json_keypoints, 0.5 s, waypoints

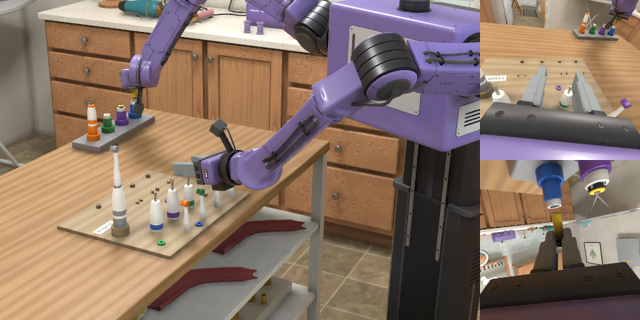R 230 -823 122, -33 -84 -43, 93 -36 0, 13. L 453 -232 122, 14 -96 -25, -99 -15 -1, 42. Base. Camera 1300 1019 742, -57 -73 -37, -79 62 0
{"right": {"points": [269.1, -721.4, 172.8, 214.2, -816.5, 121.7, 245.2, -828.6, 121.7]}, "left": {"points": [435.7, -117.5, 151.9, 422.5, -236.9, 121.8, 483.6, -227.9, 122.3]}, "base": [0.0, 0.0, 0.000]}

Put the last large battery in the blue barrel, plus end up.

{"right": {"points": [268.3, -722.4, 155.6, 215.8, -818.5, 104.6, 242.3, -828.8, 104.6]}, "left": {"points": [435.8, -117.6, 151.8, 422.6, -237.1, 121.6, 483.6, -228.0, 122.2]}}
